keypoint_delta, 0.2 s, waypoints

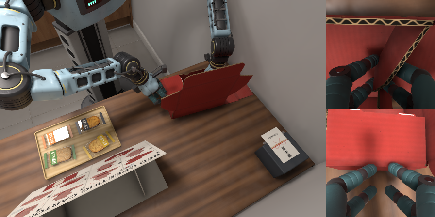R 13 692 459, 51 86 6, 32 -13 -94, 15, tips 17 -13 131, 19 18 132, -19 14 131, -19 -13 131. L 232 749 540, 4 99 -10, 95 0 32, 0, tips 18 6 130, 19 -9 132, -19 -9 131, -19 7 130. Base. Camera 774, 3 87 50, 100 -3 0

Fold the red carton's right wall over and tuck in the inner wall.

R503506502491504512501500485t499482504i500496499m500500500r500500500 L500503497500499503501499503t500491496i500510496m500509496r500489495 B500500500
